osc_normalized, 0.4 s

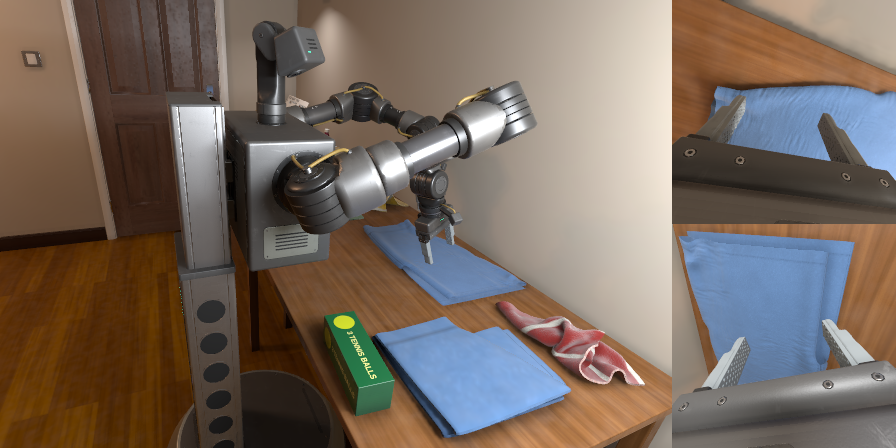R 495 -107 863, 32 -4 -95, -90 -31 -30, 89. L 639 140 865, 28 3 -96, 12 -99 0, 89. Base. Camera -173 -867 1353, 38 83 -41, 92 -39 6

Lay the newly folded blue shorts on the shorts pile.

[-0.119, 0.130, 0.003, -0.143, -0.052, 0.422, -0.62, 0.002, -0.072, 0.001, 0.004, -0.021, -0.041, -0.62, 0.000, 0.000, 0.000]
